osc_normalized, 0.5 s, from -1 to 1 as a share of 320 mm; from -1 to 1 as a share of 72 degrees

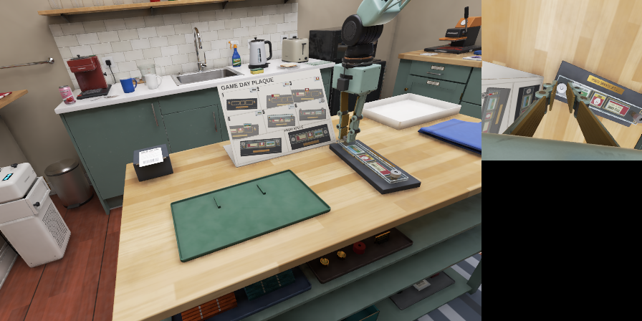R 988 -4 65, 0 0 -100, -100 -10 0, 26. Camera 331 615 464, 83 -26 -50, -34 -94 -9

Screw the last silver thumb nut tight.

[0.000, 0.000, 0.000, 0.002, 0.001, -0.600, 0.82]
